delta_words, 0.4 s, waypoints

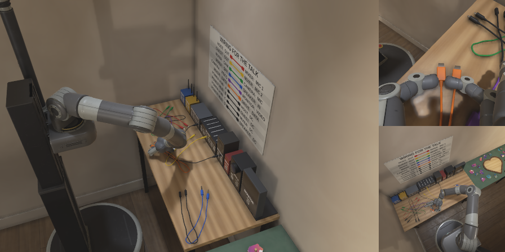R -214 1369 1460, -52 68 52, 60 -14 79, 10, tips 0 -18 158, 30 111 168, 0 15 159, -30 117 164. Base. Camera 1382, -1 64 77, 100 1 0

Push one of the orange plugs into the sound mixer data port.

R right 1 up 2 near 1 tipaway 0 close 10t500517490i500493504m500476486r500492506 B500500500
